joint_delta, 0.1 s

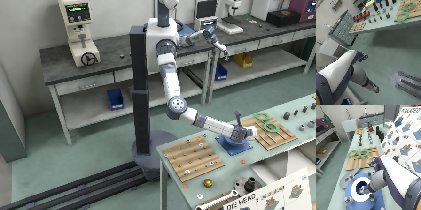R joints 15 65 -20 67 127 -58 -27, 518 -465 928, -4 70 -71, 100 8 2, 57, tips 15 -2 125, 15 95 126, 6 44 74, -10 40 66, -22 39 59. L joints 19 44 -14 129 42 -89 23, 477 244 1015, 0 0 -100, -97 26 0, 96, tips 15 12 123, 21 -106 124, 4 -106 125, -13 -107 122, -28 -104 102. Torso joints 773. Base. Camera 72 -1501 1906, -3 79 -61, 100 3 -1

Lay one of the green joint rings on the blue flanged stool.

R543491460532422546532498t500502499i500498499m500500501r500500500l500500500 L500500500500500501500500 B500500500
